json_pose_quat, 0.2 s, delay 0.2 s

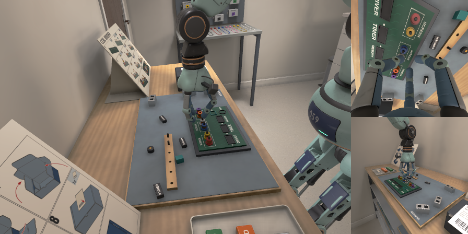R 497 34 76, 0 0 -100, 99 -13 0, 27, tips 0 -21 147, 19 11 146, -19 11 146. Base. Camera 567 591 417, -1 -85 -52, -99 7 -9
{"arm": {"position": [0.497, 0.034, 0.076], "rotation": [0.002, -0.752, -0.659, -0.001], "gripper": 0.027, "thumb": [0.000, -0.021, 0.147], "index": [0.019, 0.011, 0.146], "middle": [-0.019, 0.011, 0.146]}, "base": [0.000, 0.000, 0.000]}

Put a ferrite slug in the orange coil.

{"arm": {"position": [0.564, 0.079, 0.075], "rotation": [0.003, -0.720, -0.694, 0.001], "gripper": 0.028, "thumb": [0.000, -0.022, 0.146], "index": [0.018, 0.011, 0.146], "middle": [-0.018, 0.011, 0.146]}}
